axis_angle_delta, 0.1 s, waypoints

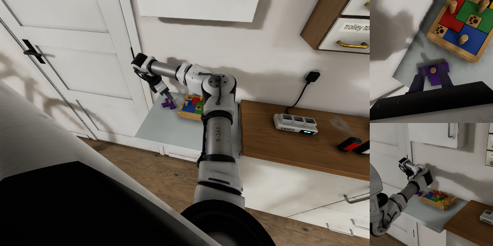R 709 440 59, 41 -24 -88, -51 -86 0, 32. Camera 237 42 522, 56 36 -75, 53 -85 0

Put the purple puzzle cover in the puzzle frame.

position: 0.0 0.0 -0.2; rotation: 0.11 -0.24 0.97 0.4
